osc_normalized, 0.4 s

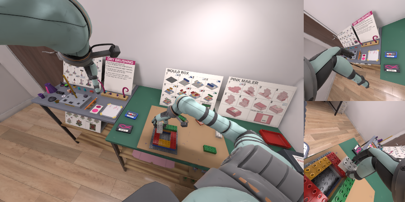R 365 -276 110, 0 -1 -100, 58 81 0, 27, tips 13 18 104, 18 58 105, 3 58 105. L 475 -43 397, 0 0 -100, -100 0 0, 81, tips 13 10 103, 18 -89 104, 3 -90 105. Base. Camera 120 -47 598, 62 -41 -67, -52 -85 5

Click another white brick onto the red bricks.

[-0.029, 0.079, -0.043, -0.002, 0.004, -0.178, 0.69, 0.000, 0.000, 0.000, 0.000, 0.000, 0.000, 0.000, 0.000, 0.000, 0.000, 0.000, 0.000, 0.000, 0.000, 0.000, -1.00, 0.000, 0.000, 0.000, 0.000, 0.000, 0.000, 0.000, 0.000, 0.000, 0.000, 0.000, 0.000]
